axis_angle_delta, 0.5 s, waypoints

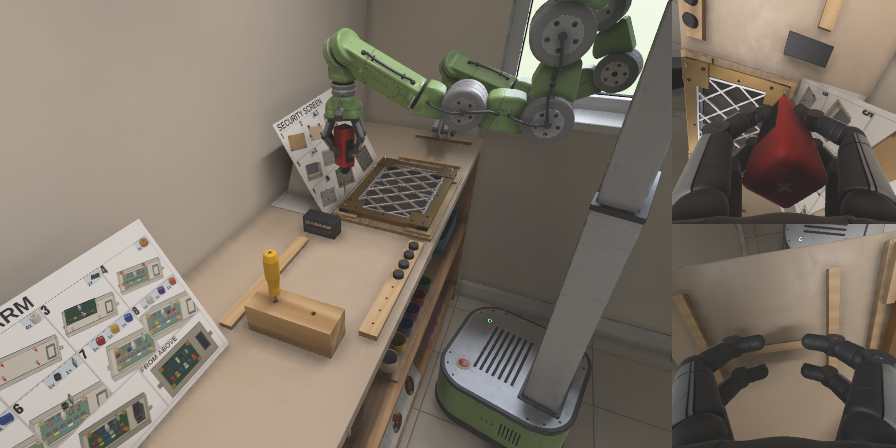R 459 -195 70, 0 0 -100, -10 100 0, 36, tips 18 -26 131, 18 26 131, -18 26 131, -18 -26 131. L 510 330 206, 0 0 -100, 90 45 0, 20, tips 20 18 145, 18 -18 144, -18 -17 145, -18 18 144. Base. Camera -119 1158 676, 52 -64 -56, -79 -61 -3

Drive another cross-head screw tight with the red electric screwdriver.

right position: 0.0 0.0 0.0; gripper: 3.6; thumb: 0.0 0.0 0.1; index: 0.0 0.0 0.0; middle: 0.0 0.0 0.0; ring: 0.0 0.0 0.0
left position: 0.1 0.0 0.6; rotation: 0.35 0.66 -0.66 0.1; gripper: 0.5; thumb: -0.2 -2.2 -1.1; index: 0.1 3.2 -1.7; middle: 0.1 3.2 -1.8; ring: 0.1 -3.2 -1.7
base: 0.0 0.0 0.0
